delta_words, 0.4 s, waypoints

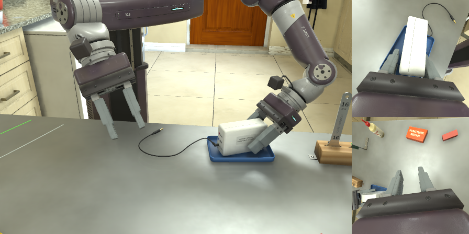R -88 269 481, 38 80 -46, -92 27 -29, 40. L 174 396 646, -71 67 -20, -28 -2 96, 56. Camera 1284, 0 46 89, 100 0 0

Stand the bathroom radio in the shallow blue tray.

R right 0 L right 41 up 81 away 11 tipaway 1 tipright 3
